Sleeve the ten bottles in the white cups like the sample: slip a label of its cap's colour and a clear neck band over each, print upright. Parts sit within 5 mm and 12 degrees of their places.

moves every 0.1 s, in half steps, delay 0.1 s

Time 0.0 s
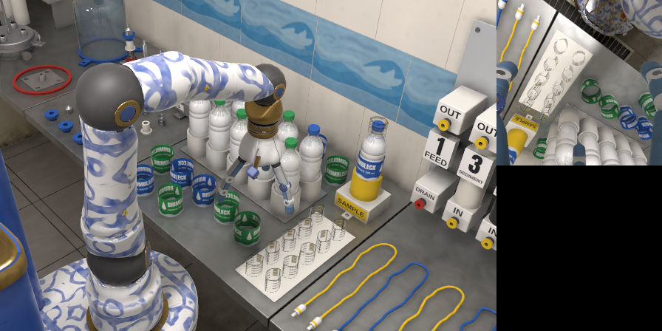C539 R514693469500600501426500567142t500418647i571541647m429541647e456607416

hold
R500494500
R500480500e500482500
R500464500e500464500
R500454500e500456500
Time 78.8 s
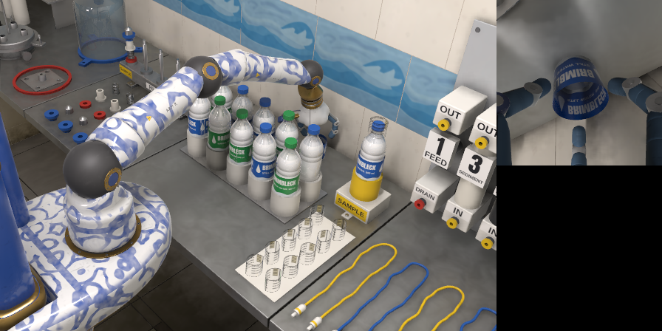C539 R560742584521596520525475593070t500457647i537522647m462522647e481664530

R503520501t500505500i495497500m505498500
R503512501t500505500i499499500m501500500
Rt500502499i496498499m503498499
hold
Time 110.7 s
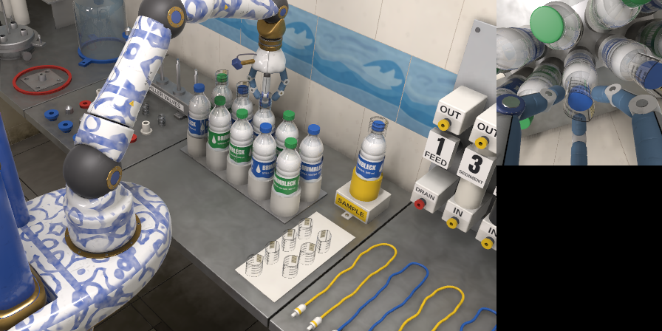C539 R521698570500600500512500599035t500473647i522512647m479512647e463621517

R502468499t500497500i502501500
R505452493t500497500i503502500m497502500
R509446470500502500500t500494500i506504500m493504500
R513446443500504500500t500496500
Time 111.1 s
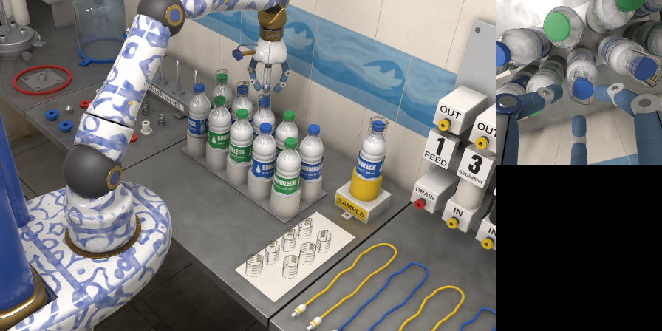C539 R522688567500600500512500599044t500469647i526515647m475514647e462618514

R515456422500506500500
R517470407498506501500
R514490402498506501500
R511508401498508501500
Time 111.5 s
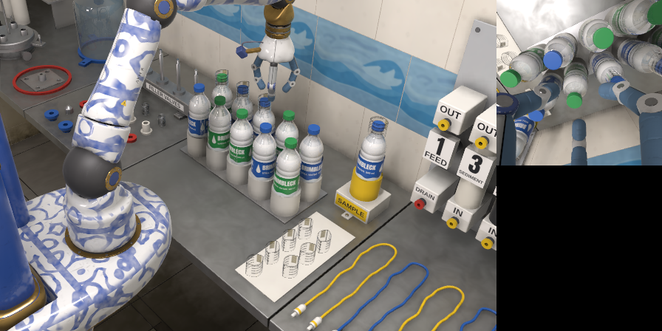C539 R525682547500600500517499599051t500466647i529517647m471517647e459608502

R514526402498508501500e484472457
R517540407498508501500e491480466
R522550414498508501500e501486472
R529554414500506500500e511494478
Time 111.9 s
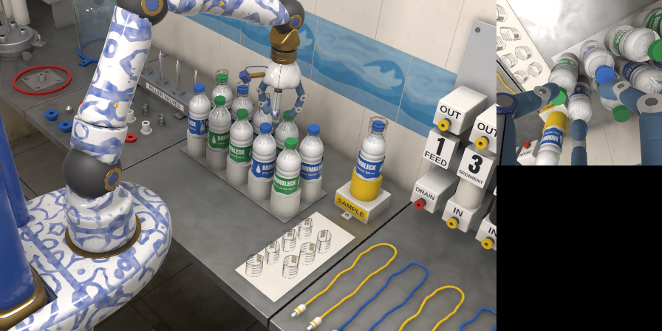C539 R528689526500600500523500597051t500466647i529517647m471517647e458604495

R538558419500506500500
R545560426498508501500
R549566435498508501500
R551572443499508498500
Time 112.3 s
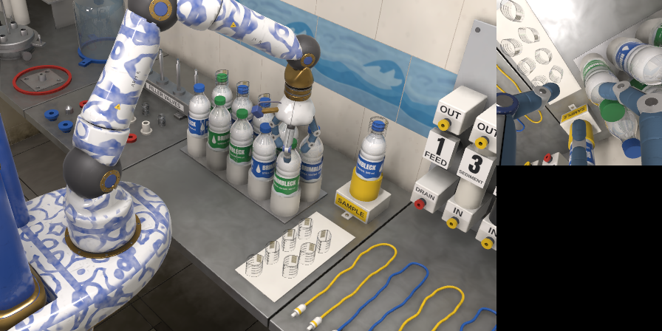C539 R537702509499600500528500596051t500466647i529517647m471517647e466607494

R546580455499508498500
R539590463499506498500
R532598474499506498500
R523600483500508500500
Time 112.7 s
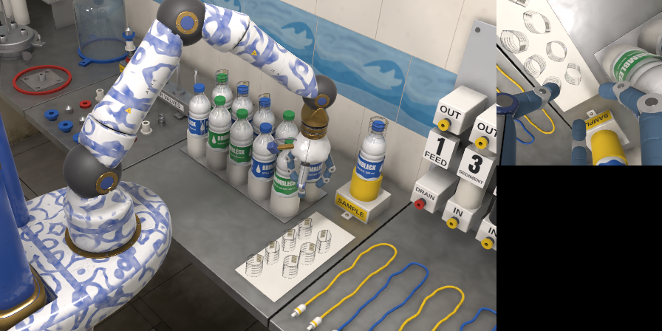C539 R545721501500600500533500595051t500466647i529517647m470517647e478616496

R515592490
R509578495e529534512
R504560498
R501542502
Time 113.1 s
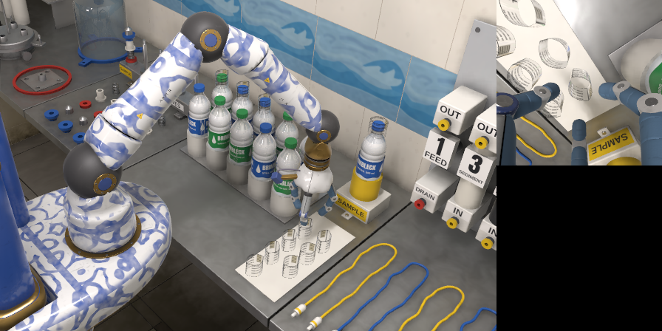C539 R548739499499600500535501594051t500466647i529517647m470517647e487624499

R501522502
hold
hold
hold
R501514502500492500500t500505500i496497500m505497500
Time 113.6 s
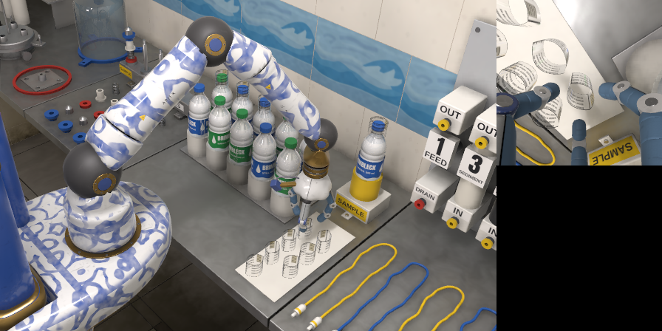C539 R548741499500600500535500594051t500466647i529517647m470517647e488626499

R501524502500484500500
R503526501500488500500t500505500i496497500m505497500
R503522501t500505500i495498500m505497500
R500516500t500505500i495498500m505497500
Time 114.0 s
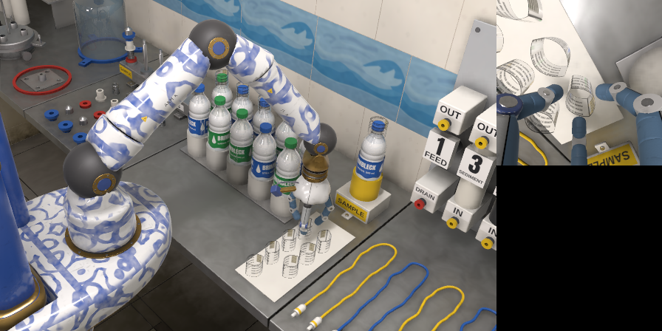C539 R548745499500600500527500596041t500472647i525514647m476514647e490628499

Rt500505500i495498500m505497500
Rt500505500i495497500m503499500
R503496501t500502499i497498498m504498498
R504476503i497498498
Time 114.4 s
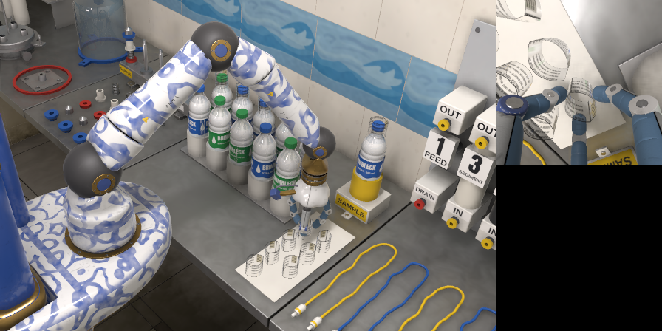C539 R547746499500600500527500596033t500476647i522513648m478512648e490628499

R502450504
R501424506
R504404512500498500500
R504396520
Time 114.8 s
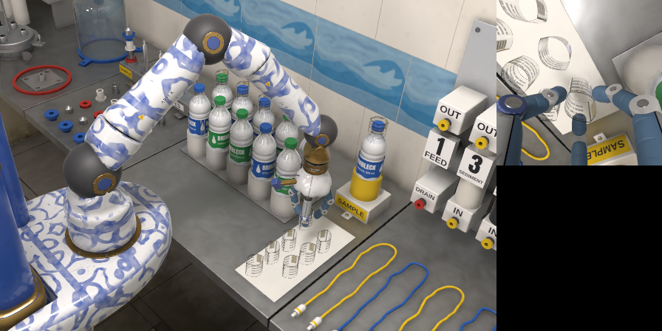C539 R548733500500600500527500596033t500475647i522513647m479512647e483620496

R503398528e457462496
R504400538e460470501
R505404547e467478502
R503408557
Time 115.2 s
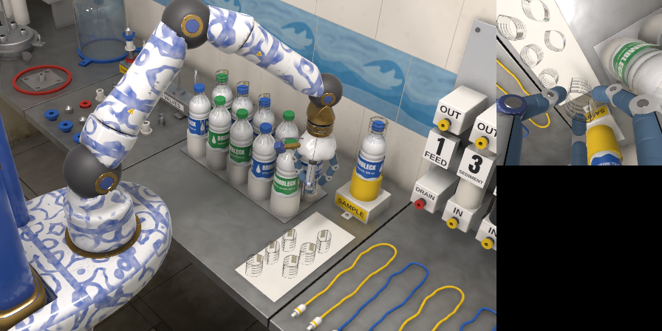C539 R548710506500600500527500596033t500475647i522513647m479512647e475613496

R501414565
R495420573
R490426580
R483436588
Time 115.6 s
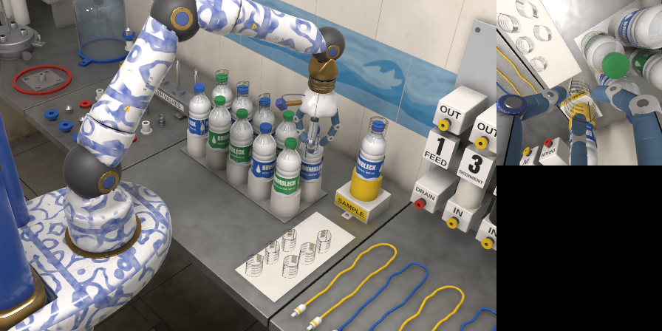C539 R547691520500600500527500596033t500475647i522513647m479512647e471612499

R477450594
R472470596
R471492595
R472516585
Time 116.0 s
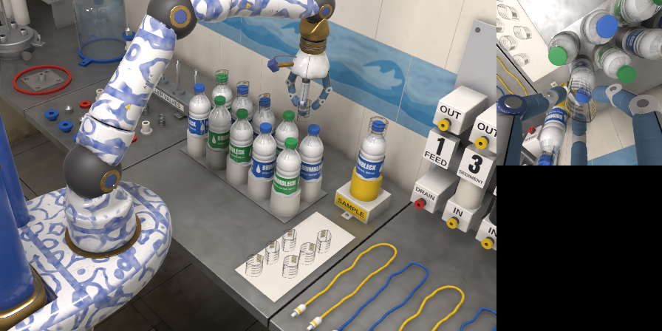C539 R541681540500600500527500596033t500475647i522513647m479512647e470615505

R478534573
R486538550
R493532529
R499518514m502498499
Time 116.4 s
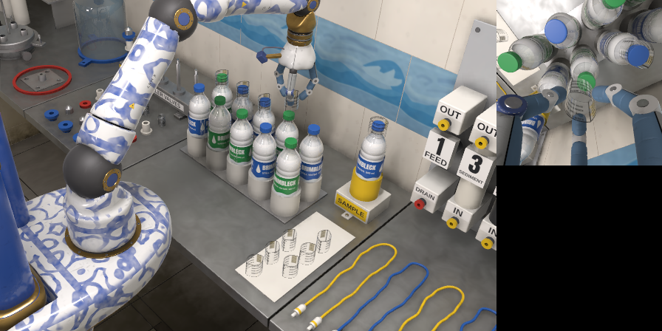C539 R536687554500600500527500596033t500475647i522513647m479512647e469619511

R501508506500500500500
hold
hold
R502508499
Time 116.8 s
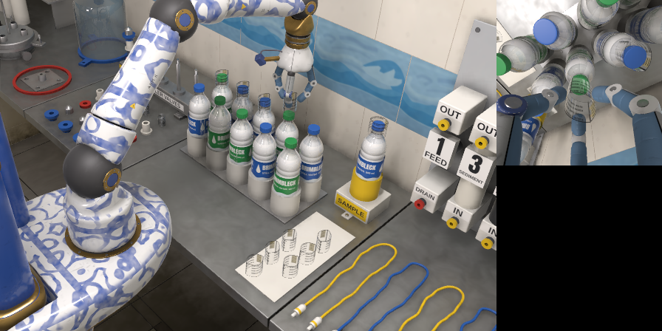C539 R536689555500600500527500596034t500475647i522513646m479512647e469620511

R500516500
R501522502
R501526502e492500506
R501530502
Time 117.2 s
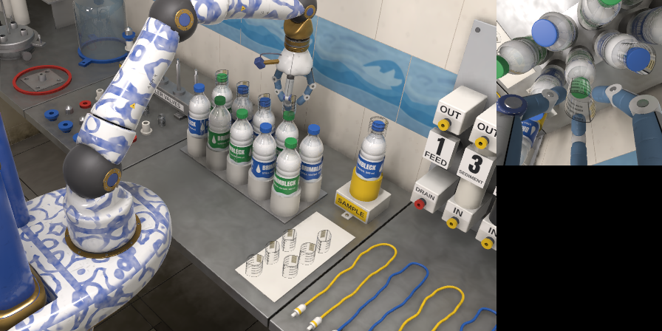C539 R536692554500600500527500596034t500475647i522513646m479512647e469620512

R503532501
R503528501
R503522501
R501512502
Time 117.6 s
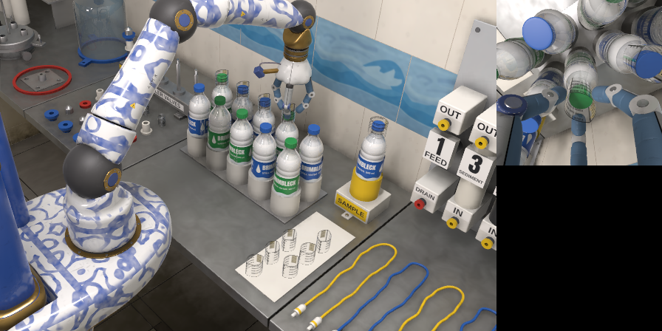C539 R536698554500600500527500596034t500475647i522513646m479512647e469621513

hold
hold
Ri498499499m502499499
R504498503t500501500i499500500m501500500
R504492503t500499500i501500500m499500500
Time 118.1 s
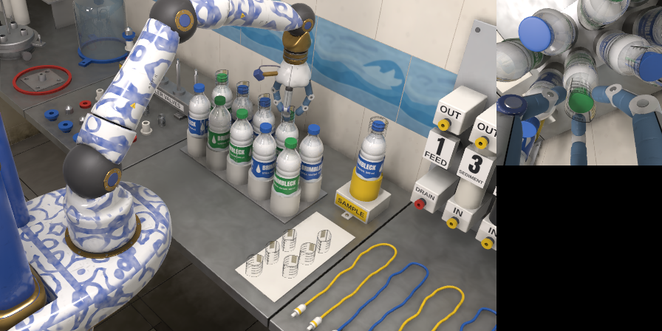C539 R536699554500600500527500596034t500475647i522513646m478512647e469621513

R503484501t500498500i501501500m499501500
R501466497t500498500i502501500m498501500
R502452490t500497500i502501500m498501500
R499448464500498500500t500495500i505503500m495503500
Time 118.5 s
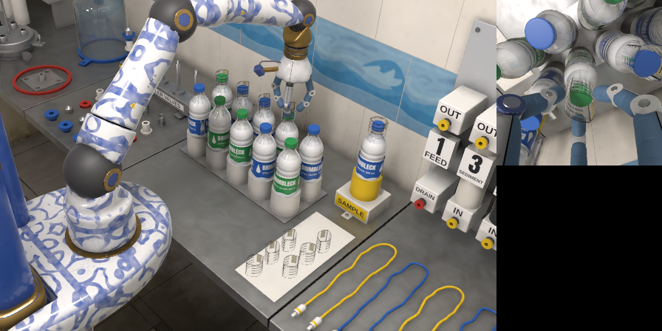C539 R536693554500600500527500596038t500473647i524514647m477513647e468619511

R497456438500496500500t500494500i505503500m494504500
R493476413498494501500t500495500
R494500399498494501500
R497526400500494500500
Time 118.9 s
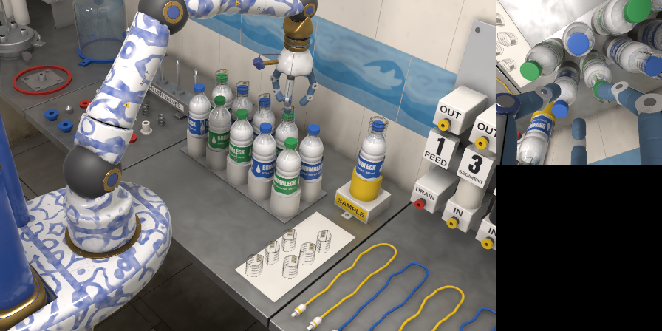C539 R534685538500600500524500597050t500467647i528517647m471516647e463609500

R500548405498494501500
R502564413498494501500
R504572421498494501500
R505578425498494501500e512500489
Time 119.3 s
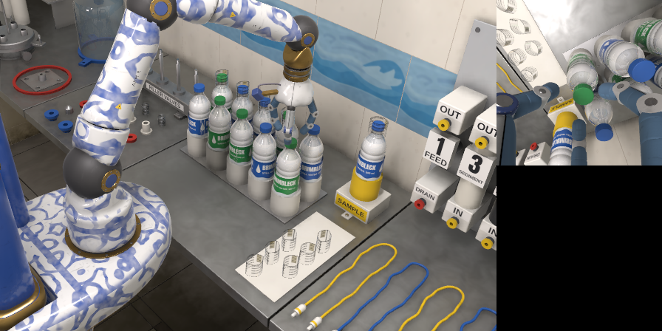C539 R534696518500600500519500598051t500466647i529517647m471517647e463606493

R507582428500494500500e520506494
R507586433500494500500
R508588434500494500500
R508592439500494500500
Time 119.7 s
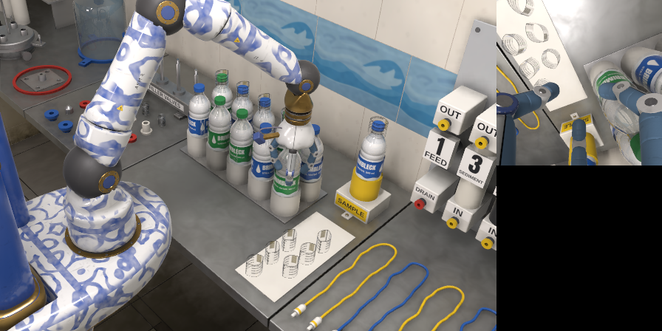C539 R535714502500600500515500599051t500466647i529517647m470517647e470609492

R508592446499494498500
R506586456499496498500
R505578468500498500500
R505562479
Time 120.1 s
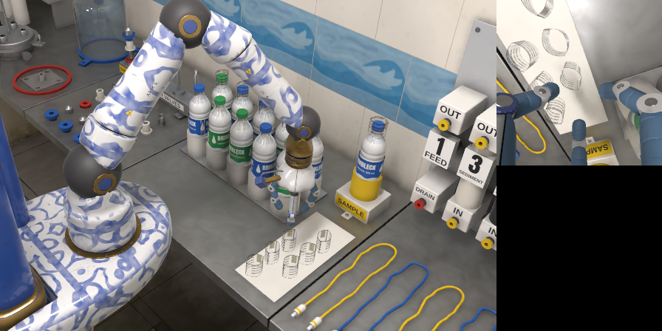C539 R536734491500600500511500599052t500466647i529517647m470517647e481615491

R504542491
R501522497
hold
hold
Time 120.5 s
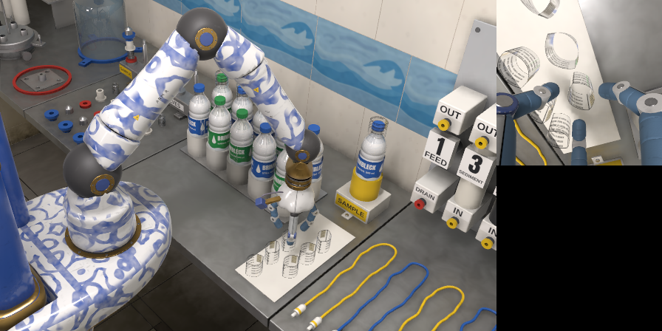C539 R537741488500600500510500599052t500466647i529517647m470517647e485618491

hold
R501512502t500505500i496497500m505497500
R503524501500502500500
R503528501t500505500i496497500m505497500
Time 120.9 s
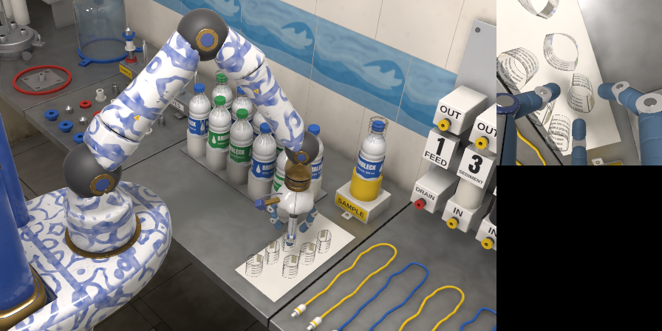C539 R537744488500600500511500599044t500470647i526515647m474515647e486619491

R501524502t500505500i495498500m505497500
R501514502t500505500i495498500m505497500
Rt500505500i495498500m505497500
Rt500505500i498499500m505497500
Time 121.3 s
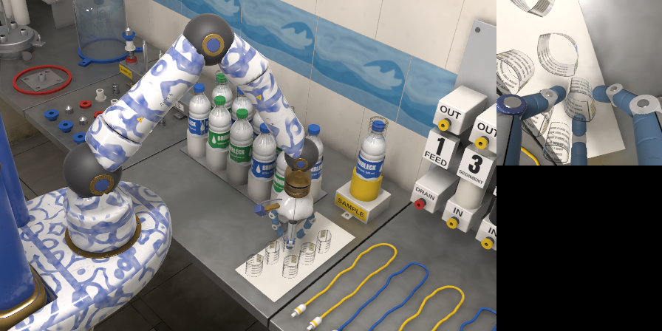C539 R537747488500600500511500599034t500475647i522513647m478512647e487621492

R502498504t500502499i497498498m504498498
R503480505
R504458507e472476506
R505436518e459468508
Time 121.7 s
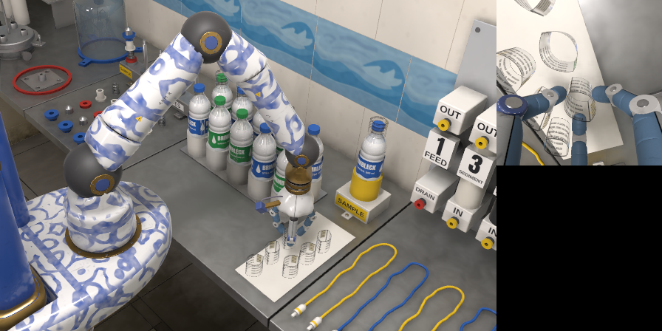C539 R537742489500600500511500599034t500475647i522512646m479512647e484619492

R510420531e454464502
R512412536498500501500
R513410538
R514412543
